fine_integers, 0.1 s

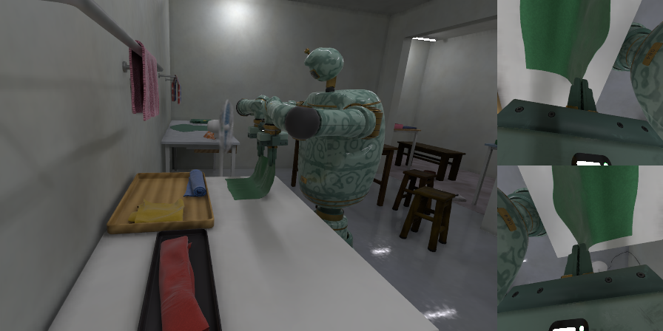R 340 -78 134, -4 2 -100, 100 0 -4, 2. L 338 80 132, -5 -1 -100, -100 -1 5, 2. Base. Camera 661 1030 386, -23 -94 -26, -97 22 6
33999,-7808,13355,-21895,-21964,260,183,33802,8001,13224,22015,-21718,-440,184,0,0,0

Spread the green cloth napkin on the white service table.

33870,-7858,13211,-21862,-21930,384,438,33723,8021,13055,22001,-21713,-432,438,-4,-8,1
